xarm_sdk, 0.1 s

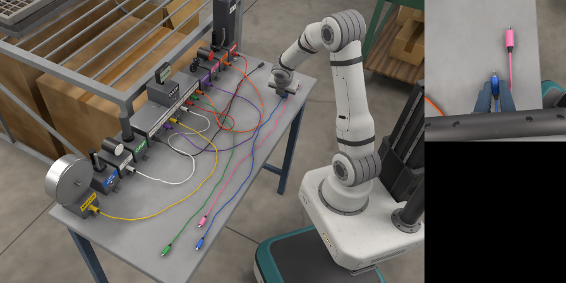R 44 -505 855, -29 -30 -91, -71 71 0, 13. Base. Camera 711 588 1956, -21 -63 -75, -95 31 0
arm.set_servo_cartesian([43.9, -504.5, 855.1, -179.8, -24.6, -135.1])
arm.set_gripper_position(97)
base.move(0.0, 0.0, 0.0)

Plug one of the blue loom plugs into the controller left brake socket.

arm.set_servo_cartesian([43.8, -504.6, 859.4, -179.8, -24.6, -134.9])
arm.set_gripper_position(0)
base.move(0.1, 0.0, 0.0)
